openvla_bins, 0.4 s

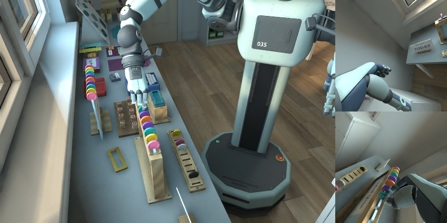R -72 -16 747, 4 83 56, 18 54 -82, 0, tips 12 30 105, 14 46 106, 6 38 54, -8 35 49. L 348 -29 546, 3 79 62, 39 -58 72, 81, tips 13 10 103, 18 -89 104, 3 -89 105, -11 -90 102. Base. Camera 1395, -3 -79 -62

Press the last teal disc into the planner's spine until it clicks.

128 128 128 128 128 128 26 128 123 128 127 134 128 128 129 130 128 128 131 128 128 128 128 128 128 255 128 128 128 128 128 128 128 128 128 128 128 128 128 128 128
